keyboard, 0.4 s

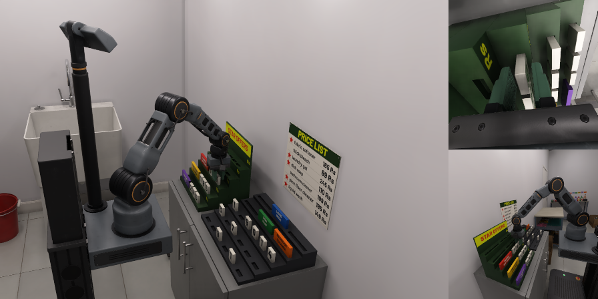R 6 838 1521, 0 100 0, -93 0 -36, 25. Base. Camera 978, 2 42 91, 100 -4 0

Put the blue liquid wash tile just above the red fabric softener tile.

> d12 r32 s12
